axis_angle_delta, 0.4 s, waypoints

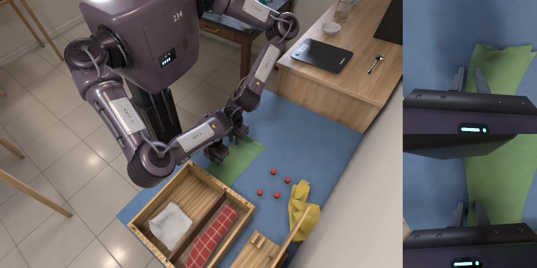R 289 -33 15, -1 0 -100, 100 1 -1, 23. L 292 93 15, 0 0 -100, 100 1 0, 22. Base. Camera 648 -397 901, -45 39 -80, 75 65 -10

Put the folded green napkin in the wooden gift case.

right position: 0.2 0.0 -0.2; rotation: 0.32 -0.94 0.07 0.3; gripper: 2.8
left position: 0.2 0.1 -0.4; gripper: 2.8
base: 0.0 0.0 0.0
